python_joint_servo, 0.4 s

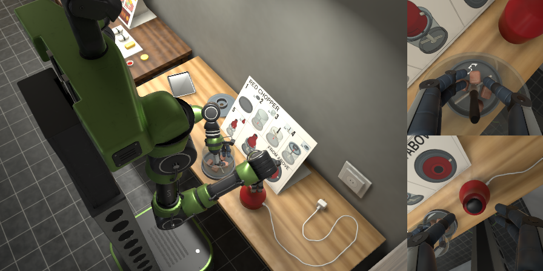R joints 16 -13 128 39 -101 117, 386 -237 967, 0 0 -100, -50 -87 0, 71, tips 0 -45 146, 12 44 147, -12 44 147. L joints -29 -4 102 44 -96 64, 382 -52 869, 21 -27 -94, -79 -61 0, 28, tips 0 23 145, 12 -22 146, -12 -22 146. Torso joints 709. Base. Camera -108 -711 2217, 30 49 -82, 83 -56 -4
right.servo_j([0.277, -0.221, 2.240, 0.687, -1.762, 2.045])
right.gripper.move(0.071)
right.move_thumb(0.000, -0.045, 0.146)
right.move_index(0.012, 0.044, 0.147)
right.move_middle(-0.012, 0.044, 0.147)
left.servo_j([-0.500, -0.077, 1.775, 0.768, -1.683, 1.122])
left.gripper.move(0.028)
left.move_thumb(0.000, 0.023, 0.145)
left.move_index(0.012, -0.022, 0.146)
left.move_middle(-0.012, -0.022, 0.146)
torso.move(0.709)
base.move(0.000, 0.000, 0.000)

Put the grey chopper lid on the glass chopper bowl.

right.gripper.move(0.072)
right.move_index(0.012, 0.044, 0.146)
right.move_middle(-0.012, 0.044, 0.146)
left.servo_j([-0.468, -0.070, 1.976, 0.811, -1.805, 1.295])
left.gripper.move(0.030)
left.move_middle(-0.012, -0.024, 0.147)
